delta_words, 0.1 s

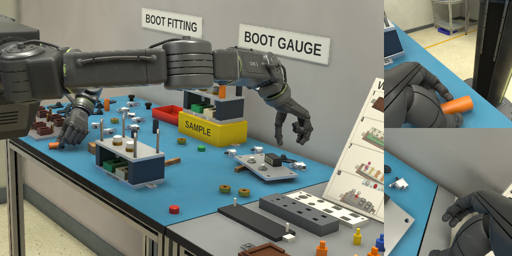R 251 427 1466, 0 100 0, 92 0 39, 42, tips 13 12 104, 20 66 106, 5 67 106, -8 34 55, -18 33 50. L -355 536 1720, -54 81 -21, -36 0 93, 10, tips 13 -24 104, 13 -56 105, 5 -37 62, -8 -34 56, -18 -33 50. Base. Camera 549, 1 27 96, 100 -4 0

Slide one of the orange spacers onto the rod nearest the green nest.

R right 0 open 1t500500500i500500500m501500500l500500500 L right 0 close 6t500496500i500505500m500500500r500500500l500500499 B500500500
